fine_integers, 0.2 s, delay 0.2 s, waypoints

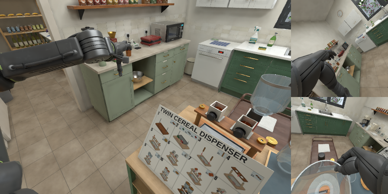R 737 -276 407, 27 27 -92, 51 -85 -10, 0, tips 13 36 105, 18 46 105, 4 44 105, -11 38 101, -23 42 92. L 575 330 451, 50 9 -86, -85 -15 -50, 81, tips 13 26 94, 17 -104 94, 3 -105 96, -10 -105 93, -25 -101 75. Base. Head 25 36. Camera 136 38 656, 73 34 -59, 42 -91 0
73668,-27606,40679,-28029,-7446,-5064,0,1305,3566,10465,1769,4575,10508,356,4422,10499,-1056,3798,10105,-2270,4163,9208,57501,32998,45078,-20637,17359,-4668,8060,1297,2587,9396,1742,-10408,9433,287,-10457,9550,-1005,-10521,9262,-2478,-10090,7498,0,0,0,4330,6288

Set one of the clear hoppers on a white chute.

73598,-27602,40752,-27989,-7401,-5115,0,1425,6772,8567,1626,2695,9552,423,3597,9991,-925,3407,9893,-2261,4160,9208,57461,33023,45098,-20632,17336,-4634,8060,1292,2583,9396,1748,-10441,9419,295,-10466,9637,-1043,-10616,9194,-2490,-10033,7497,599,3869,1656,4325,6289
